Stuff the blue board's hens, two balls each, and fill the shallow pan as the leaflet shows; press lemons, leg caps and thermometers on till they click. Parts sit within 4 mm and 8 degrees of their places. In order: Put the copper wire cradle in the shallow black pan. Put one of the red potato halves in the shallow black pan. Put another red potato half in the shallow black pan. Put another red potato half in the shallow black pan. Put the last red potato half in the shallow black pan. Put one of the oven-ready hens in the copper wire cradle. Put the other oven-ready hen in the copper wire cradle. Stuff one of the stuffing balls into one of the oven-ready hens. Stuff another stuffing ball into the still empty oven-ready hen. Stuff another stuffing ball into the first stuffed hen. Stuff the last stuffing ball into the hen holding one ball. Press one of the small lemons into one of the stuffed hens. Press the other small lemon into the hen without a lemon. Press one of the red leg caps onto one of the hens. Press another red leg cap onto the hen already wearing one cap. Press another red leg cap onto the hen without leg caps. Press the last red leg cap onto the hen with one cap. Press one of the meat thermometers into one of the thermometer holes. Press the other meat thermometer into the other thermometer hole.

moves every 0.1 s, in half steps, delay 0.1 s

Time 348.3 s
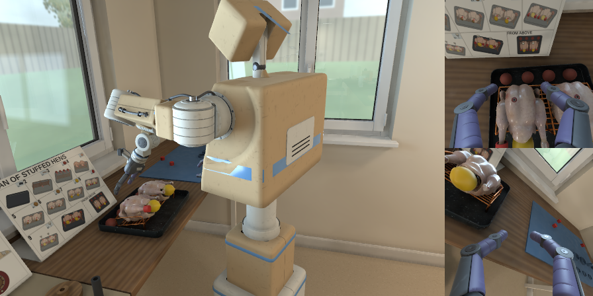C519 R474639580423549540513451586039t500472646i500527647e586606558 L400630516447583515526500596076t500547645i500454646e430542462

R544498602472550501500
R546498606472552501500
R545496603470550500500e489494519
R544496605471550498500 L500496496
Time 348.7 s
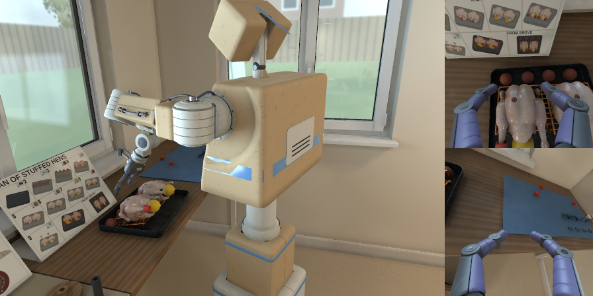C519 R484639603440560553546471584039t500472646i500528647e586604562 L401630516447583515526500596076t500547645i500454646e430542462

R544496607473550499500
R544494605472548501500
R545496603470548500500
R545496603470548500500e415498517
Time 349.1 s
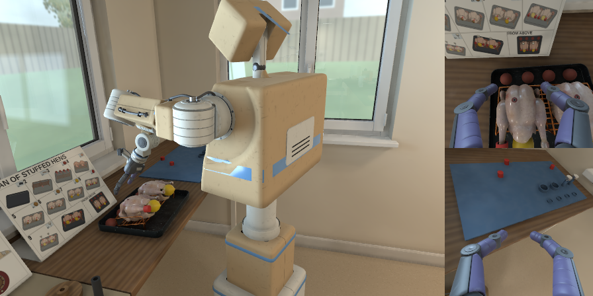C519 R494640628461572558574487566039t500472646i500528647e575607560 L400630516447583515526500596076t500547645i500454646e430542462

R546496606470550500500
R542494597473546499500
R537494585478540499500 L502498497
R529492567483532497500
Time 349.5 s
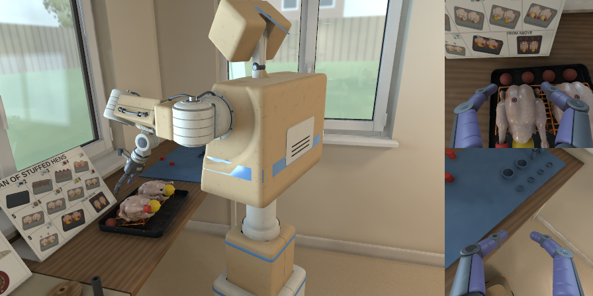C519 R504641649479584551592499539039t500472646i500528647e559602569 L400630517447583515526500596076t500547645i500454646e430542462

R522492547489524499500
R512492523496512500500
hold
hold
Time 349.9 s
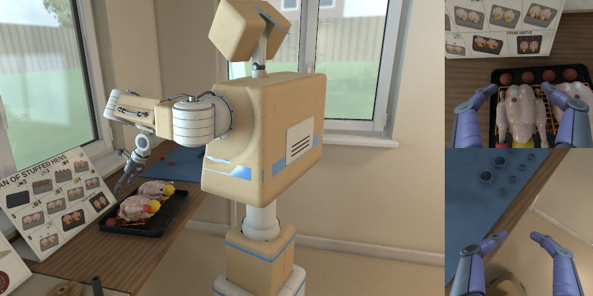C519 R507640656485587547596501529039t500472646i500528647e556597574 L400630516447583515526500596076t500547645i500454646e429542462

hold
hold
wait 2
R502494497
hold
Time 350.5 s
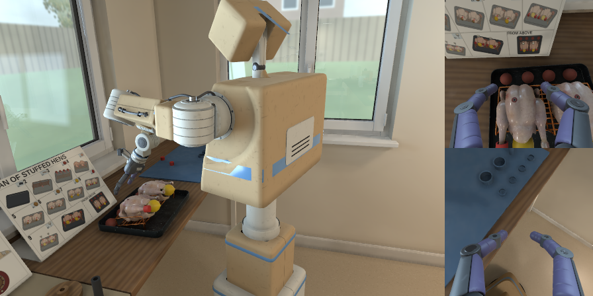C519 R507640656485586548596501529039t500472646i500528647e556597574 L400630516447583515526500596076t500547645i500454646e430542462

hold
hold
B500498503
B502492514
R501496498 B504484528
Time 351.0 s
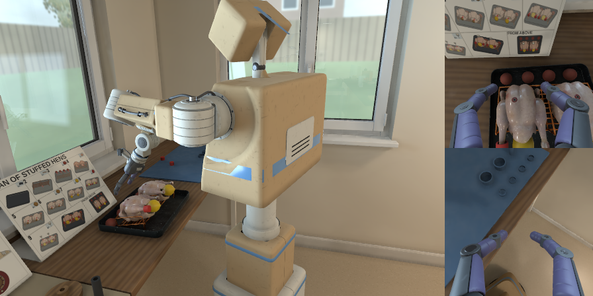C519 R505640656485586548595500530039t500472646i500528647e554597576 L400630516447583514525500597076t500547645i500454646e430542461

B507477541
B509470553
B510465562
B512462569
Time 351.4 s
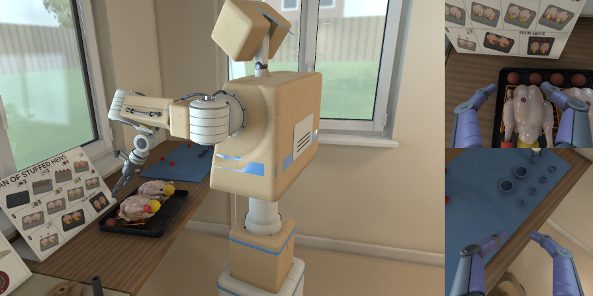C519 R483640662478586545590500543039t500472646i500528647e541597591 L398630508445583507512500599076t500547645i500454646e437542458

B513460571
B512460572
B511463566
B510467559
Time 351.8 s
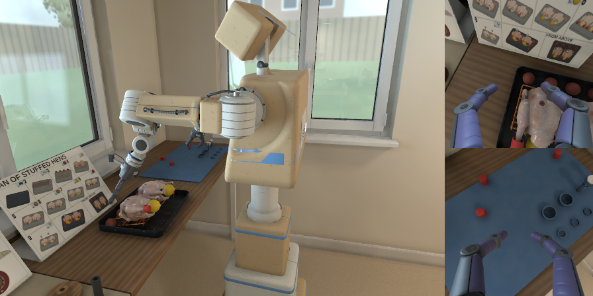C519 R447640665469587539579501561039t500472646i500528647e520597607 L398630497445583495490500600076t500547645i500454646e445542455

B509471551
B506478539
B503487523
hold
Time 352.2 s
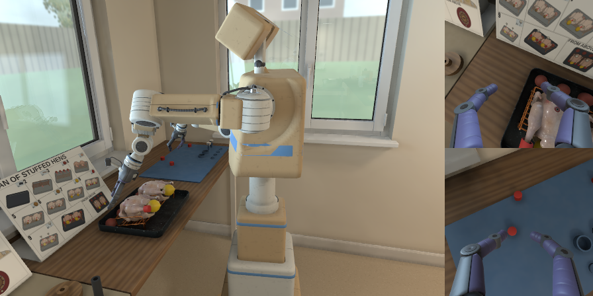C519 R424640663464587535570500571039t500472646i500528647e507597614 L399630489446583487477500597076t500547645i500454646e451542454

hold
hold
hold
R502500501
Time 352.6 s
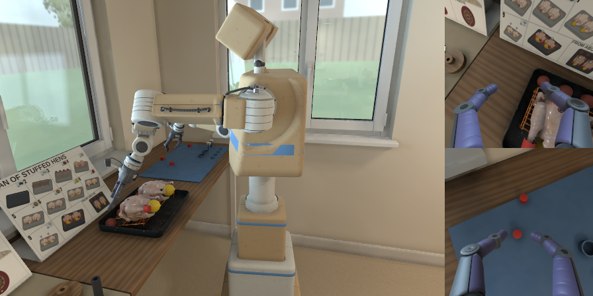C519 R424640662464586535569500572039t500472646i500528647e506597614 L399630488446583487476500597076t500547645i500454646e451542455

R501516498
R499534497
R497554496500498500500
R497566498
